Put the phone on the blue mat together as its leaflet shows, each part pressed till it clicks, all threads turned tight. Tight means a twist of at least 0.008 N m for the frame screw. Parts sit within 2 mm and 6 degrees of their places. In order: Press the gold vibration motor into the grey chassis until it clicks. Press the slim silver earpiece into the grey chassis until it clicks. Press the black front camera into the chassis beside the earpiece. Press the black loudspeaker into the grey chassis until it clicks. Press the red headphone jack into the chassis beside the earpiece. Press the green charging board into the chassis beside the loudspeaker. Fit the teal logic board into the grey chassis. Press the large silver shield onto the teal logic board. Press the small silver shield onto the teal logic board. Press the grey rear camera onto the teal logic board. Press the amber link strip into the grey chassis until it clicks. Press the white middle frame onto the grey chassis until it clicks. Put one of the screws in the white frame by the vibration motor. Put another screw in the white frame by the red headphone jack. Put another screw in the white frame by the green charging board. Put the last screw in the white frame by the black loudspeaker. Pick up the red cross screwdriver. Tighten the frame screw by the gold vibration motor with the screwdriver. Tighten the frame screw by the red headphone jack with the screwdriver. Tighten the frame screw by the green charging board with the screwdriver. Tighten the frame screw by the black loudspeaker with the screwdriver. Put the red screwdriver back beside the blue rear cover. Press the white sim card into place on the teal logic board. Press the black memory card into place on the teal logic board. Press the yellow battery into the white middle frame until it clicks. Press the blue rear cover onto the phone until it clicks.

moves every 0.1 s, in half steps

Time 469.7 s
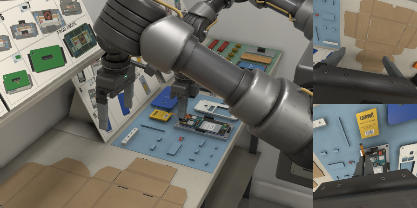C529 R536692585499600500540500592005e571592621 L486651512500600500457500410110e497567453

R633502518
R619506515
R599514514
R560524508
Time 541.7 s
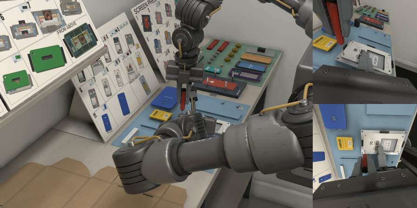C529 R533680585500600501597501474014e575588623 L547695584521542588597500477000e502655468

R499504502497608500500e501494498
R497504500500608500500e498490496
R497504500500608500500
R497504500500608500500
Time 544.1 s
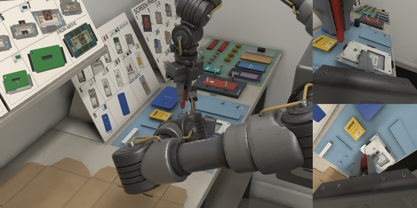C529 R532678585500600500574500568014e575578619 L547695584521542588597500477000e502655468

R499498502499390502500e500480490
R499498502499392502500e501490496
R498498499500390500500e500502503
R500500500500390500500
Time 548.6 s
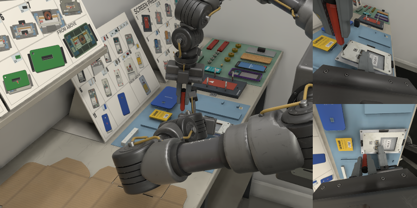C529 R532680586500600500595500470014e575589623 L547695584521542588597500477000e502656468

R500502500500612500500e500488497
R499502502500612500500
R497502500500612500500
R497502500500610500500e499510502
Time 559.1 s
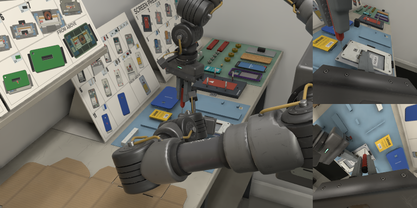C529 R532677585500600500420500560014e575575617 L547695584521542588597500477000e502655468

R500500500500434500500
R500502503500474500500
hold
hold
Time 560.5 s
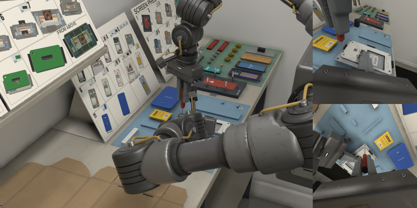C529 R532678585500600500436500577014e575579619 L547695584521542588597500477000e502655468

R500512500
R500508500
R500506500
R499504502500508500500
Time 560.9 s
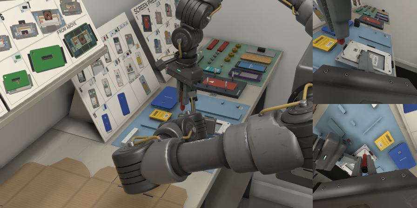C529 R532680585500600500437500577014e574580619 L547695584521542588597500477000e502655468

R499504502500546500500
R499504502500588500500
R499504502500610500500e502514510
R499504502499616502500
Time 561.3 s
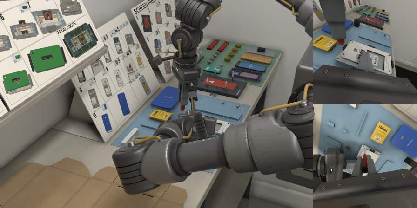C529 R532680585500600500483500599014e574583620 L547695584521542588597500477000e502655468

R499504502500616500500
R499504502498616499500e502514507
R499504502498616499500
R499504502500616500500
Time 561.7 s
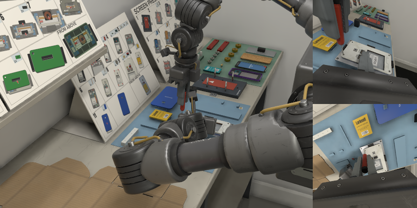C529 R532680585500600500561500579014e575585621 L547695584521542588597500477000e502655468

R500504500500618500500
R500504500500616500500e501514506
R500504500498616499500
R499504502498616499500e500500500
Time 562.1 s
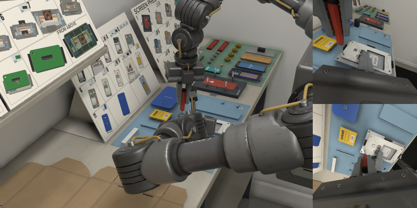C529 R532680585500600500600500508014e575588623 L547695584521542588597500477000e502655468

R499504502500618500500e500490497
R500504500500616500500
R500504500500614500500
R499504502498616499500e500500500
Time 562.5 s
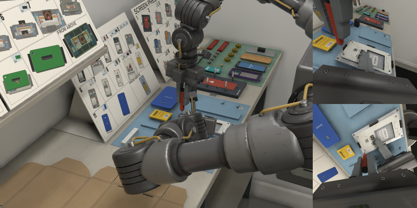C529 R532680585500600501573501432014e575589623 L547695584521542588597500477000e502655468

R499504502498616499500e500490497
R500504500500616500500
R500504500500616500500e500510503
R499502502500608500500
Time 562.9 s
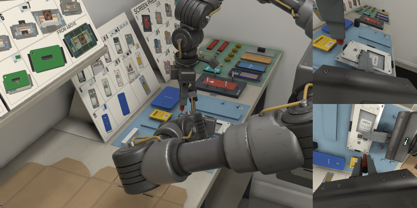C529 R532680585500600501499501400014e575588622 L547695584521542588597500477000e502656468

R499500502498572499500
R499496502500522500500
R500496500500462500500
R500496500500416500500e499482494
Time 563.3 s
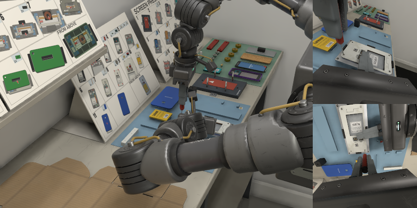C529 R532680585500600501479501402014e575589623 L547695584521542588597500477000e502656468

R499498502500394500500
R499498502500390500500
R499500502500392500500
R499498502500392500500e503484497
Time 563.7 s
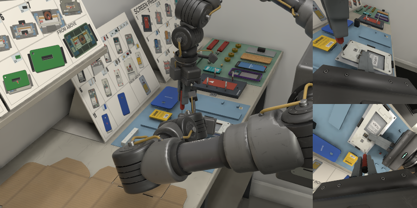C529 R532679585500600500553500415014e575586622 L547695584521542588597500477000e502655468

R499498502500392500500
R500498500500390500500
R500498500500390500500
R499500502500390500500
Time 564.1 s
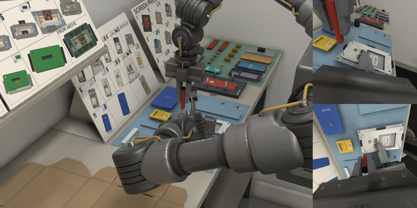C529 R532679585500600500597500477014e575583621 L547695584521542588597500477000e502655468

R499500502500390500500
R499498502500390500500
R499498502500390500500e501482493
R500498500500390500500
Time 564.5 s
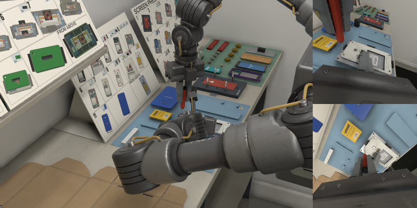C529 R532678586500600500585500553014e575581620 L547695584521542588597500477000e502655468

R500498500500392500500
R498498499500392500500e499484492
R499500502500390500500
R499498502500388500500
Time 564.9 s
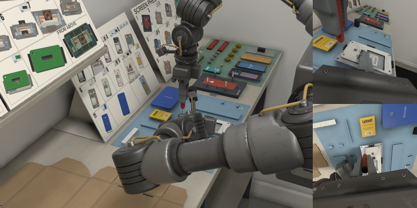C529 R532678585500600500523500597014e575578618 L547695584521542588597500477000e502655468

R499498502500390500500
R500498500500390500500e502498501
R500500500500390500500
R499500502498390499500
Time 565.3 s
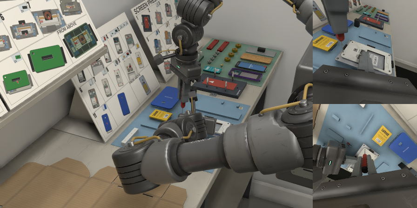C529 R532678585500600500448500585014e575577618 L547695584521542588597500477000e502655468

R499498502498390499500
R500498500500398500500
R500500500500434500500
R499500502500472500500
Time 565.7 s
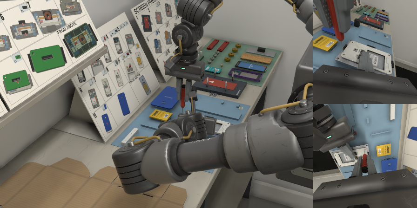C529 R532677585500600500406500535014e575575616 L547695584521542588597500477000e502655468

hold
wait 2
R500502500
hold
hold
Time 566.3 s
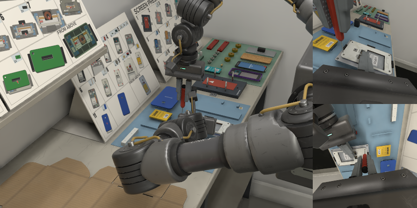C529 R532677585500600500405500532014e575575616 L547695584521542588597500477000e502655468

R499502502500470500500e502514510
R499502502500440500500
R499504502500426500500e501510506
R500506500500430500500
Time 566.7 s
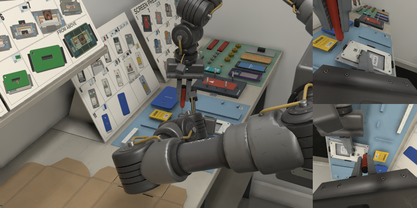C529 R532678585500600500400500493014e575577617 L547695584521542588597500477000e502655468

R500510500500456500500
R500512500500484500500
R499510502
R499508502
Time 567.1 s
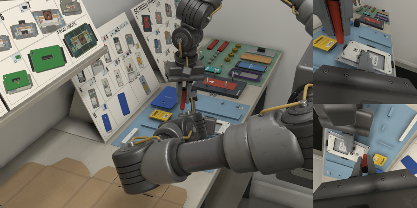C529 R532680585500600500402500480014e574578618 L547695584521542588597500477000e502656468

hold
R500504500500506500500
R500504500500544500500
R499504502498586499500
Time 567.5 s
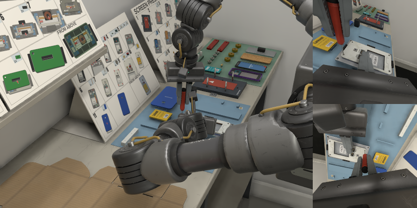C529 R532680585500600501400500500014e574579618 L547695584521542588597500477000e502655468

R499506502498608499500e501514508
R499506502500612500500
R500504500500614500500
R500504500500614500500
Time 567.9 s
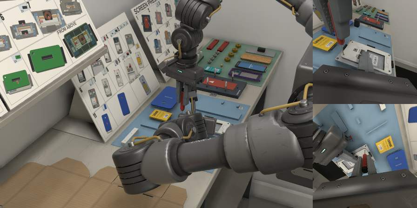C529 R532680585500600500430500572014e574582619 L547695584521542588597500477000e502655468

R499506502499614502500
R500504503499614502500e504514508
R499504502498612499500
R499504502498612499500e501512506
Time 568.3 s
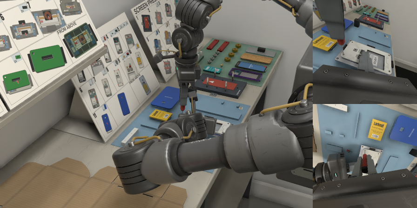C529 R532680585500600500504500600014e575585621 L547695584521542588597500477000e502656468

R499504502500614500500e499506502
R499504502500612500500
R499504502500612500500
R499504502500614500500e501514506
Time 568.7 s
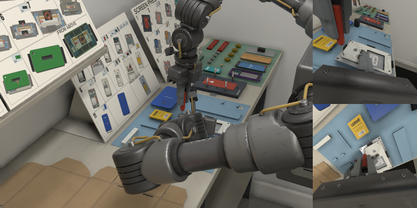C529 R532680585500600500575500566014e575587622 L547695584521542588597500477000e502655468

R499504502500614500500
R499504502498612499500
R499504502498612499500e502506504
R499504502500614500500
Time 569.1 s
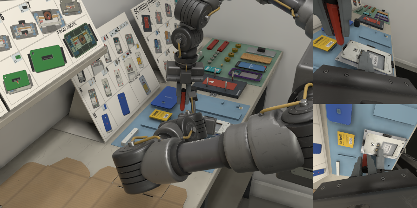C529 R532680585500600500600500492014e575589623 L547695584521542588597500477000e502655468

R500504500500612500500e498492496
R500504500500614500500e498486493
R500504500498612499500
R500504500498612499500
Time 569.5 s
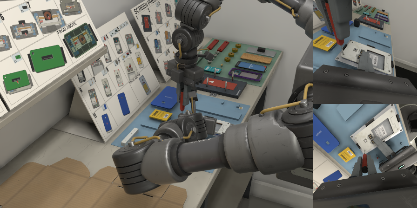C529 R532680585500600501563501422014e575588622 L547695584521542588597500477000e502655468

R499504502498612499500e498502499
R499504502500612500500e498490496
R499504502500614500500
R499504502500606500500e500508503
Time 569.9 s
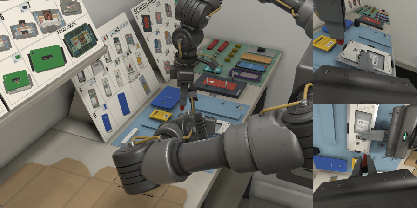C529 R532680585500600501488501401014e575588622 L547695584521542588597500477000e502655468

R499500502498570499500
R499498502500520500500
R499496502500462500500
R500496500500416500500
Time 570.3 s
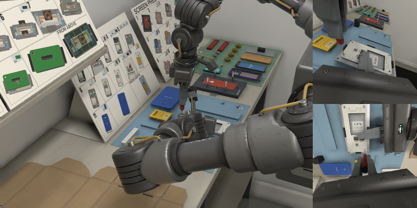C529 R532680585500600500487500401014e575588622 L547695584521542588597500477000e502655468

R500498500500394500500e501484496
R499498502500390500500
R499498502500390500500
R499498502500392500500
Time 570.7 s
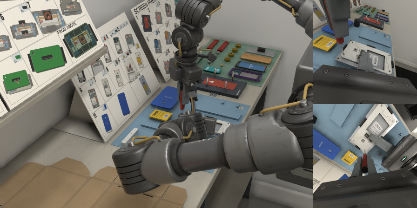C529 R532679585500600500561500421014e575585622 L547695584521542588597500477000e502655468

R499498502500390500500
R499498502500390500500
R499500502500390500500
R500500500500390500500e499486494
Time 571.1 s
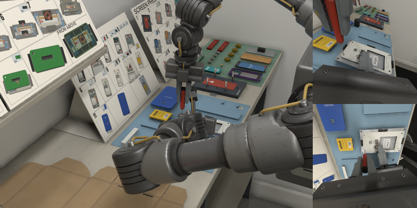C529 R532679585500600500599500487014e575583621 L547695584521542588597500477000e502655468

R500498500500390500500
R499498502500390500500
R499498502499390502500e502484494
R499500502500392500500
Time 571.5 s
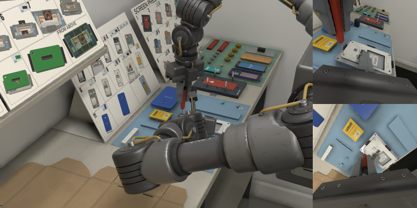C529 R532679586500600500580500561014e575580620 L547695584521542588597500477000e502655468

R500498500500390500500
R500498500500390500500e499482489
R500498500500392500500
R499498502500390500500e500494497
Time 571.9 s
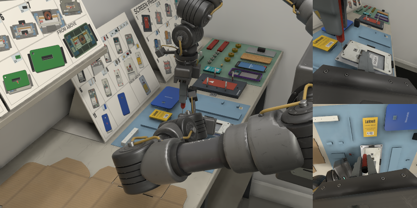C529 R532678585500600500513500599014e575577617 L547695584521542588597500477000e502656468

R499500502500390500500
R499500502500390500500
R500498500500390500500
R500498500500398500500e502500501
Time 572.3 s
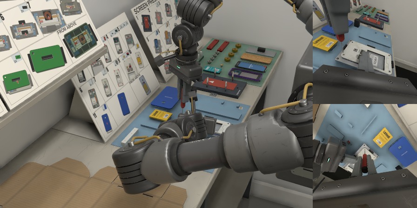C529 R532678585500600500439500580014e575576617 L547695584521542588597500477000e502655468

R500500500500434500500
hold
R499502502498496499500
R499500502
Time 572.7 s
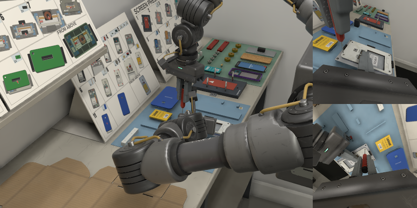C529 R532678585500600500425500566014e575576617 L547695584521542588597500477000e502655468

R499500502500500500500
hold
R500500500500484500500
R500500500500444500500
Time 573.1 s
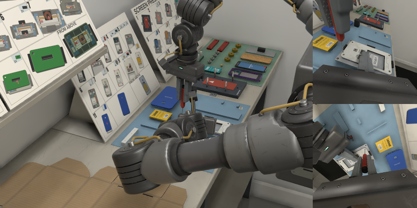C529 R532678585500600500420500559014e575576617 L547695584521542588597500477000e502655468

R499500502500424500500e501510506
R499500502500448500500
hold
hold
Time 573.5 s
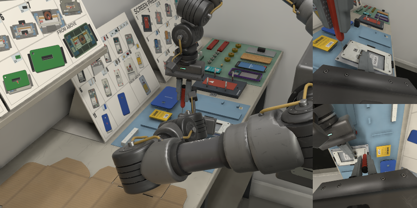C529 R532678585500600500405500532014e575577618 L547695584521542588597500477000e502655468

hold
hold
hold
hold
R499502502500470500500
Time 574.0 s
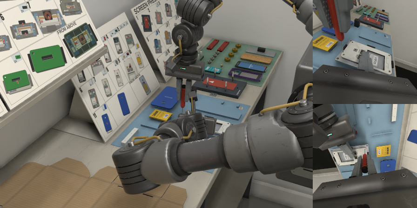C529 R532678585500600500405500531014e575577618 L547695584521542588597500477000e502655468

R500504500500438500500
R500504500500424500500
R500504500500428500500
R499508502500454500500
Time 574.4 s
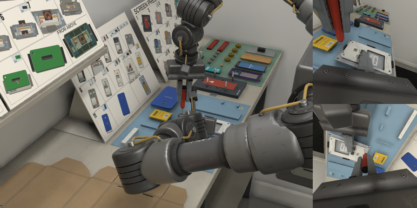C529 R533678585500600500402500481014e575576617 L547695584521542588597500477000e502655468

R499512502
R499512502
R499508502
R500504500
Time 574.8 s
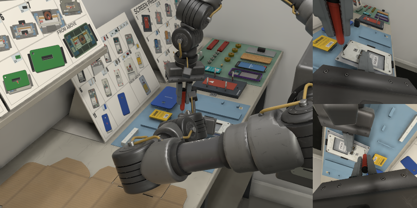C529 R532680585500600500402500478014e574577617 L547695584521542588597500477000e502655468

R500504500
hold
R497502503
hold
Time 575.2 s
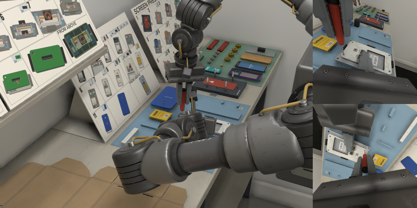C529 R532680585500600500402500478014e574578617 L547695584521542588597500477000e502655468

R499500502
R498500499
hold
R500502500
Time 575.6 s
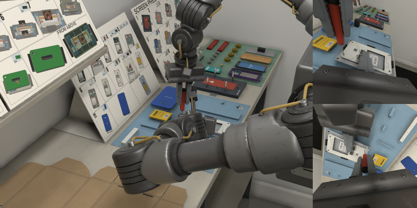C529 R532680585500600500402500478014e574578617 L547695584521542588597500477000e502655468

hold
R502500501
hold
R500500503
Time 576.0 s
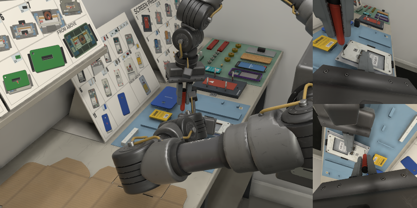C529 R533680585500600500402500478014e574578617 L547695584521542588597500477000e502655468

R499502502498506499500
R499502502498544499500
R499502502501584498500
R499502502500606500500e499512504
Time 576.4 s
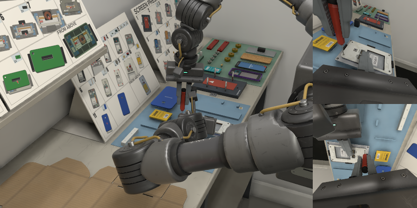C529 R532680585500600500401500517014e574579618 L547695584521542588597500477000e502655468

R500502500500610500500
R500502500500612500500
R499502502500612500500
R499502502498612499500e502514507
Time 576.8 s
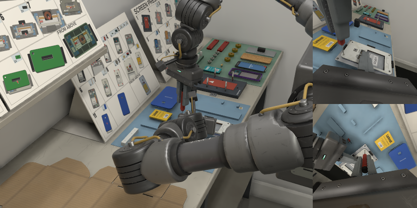C529 R532681585500600500443500582014e574582620 L547695584521542588597500477000e502655468

R499502502498612499500
R500502500500612500500
R500502500500612500500
R499502502500610500500e501512506
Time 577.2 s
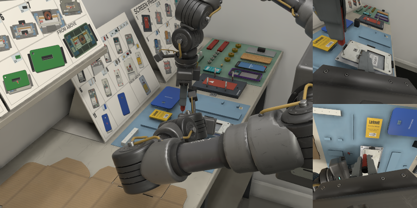C529 R532681585500600500520500598014e575585621 L547695584521542588597500477000e502655468

R499502502498612499500
R499502502500612500500
R500502500500612500500
R499502502500610500500e500510503
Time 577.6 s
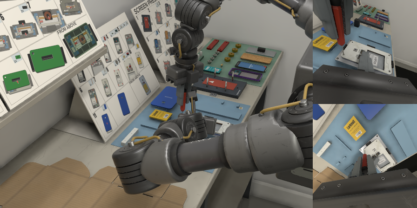C529 R532681585500600500584500555014e575588623 L547695584521542588597500477000e502655468

R499502502498606499500
R499504502500588500500e498492496
R499504502500564500500
R499504502500552500500e498492496
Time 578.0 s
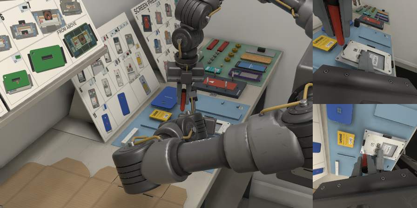C529 R532681585500600500600500500014e575588623 L547695584521542588597500477000e502655468

R497504500500546500500
R497506500500528500500
hold
R499506502
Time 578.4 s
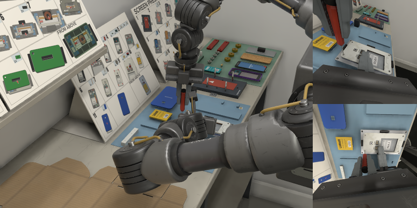C529 R532681585500600500599500484014e575588622 L547695584521542588597500477000e502655468

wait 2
R499504502500498500500
R499502502500494500500
R499500502500490500500
R499498502500490500500
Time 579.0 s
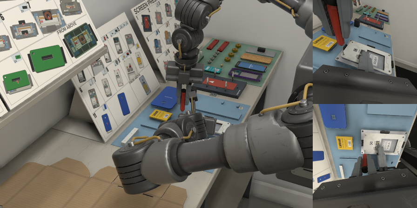C529 R532681585500600500599500487014e575588622 L547695584521542588597500477000e502655468

R499496502
R499494502
R499492502500498500500
R499492502
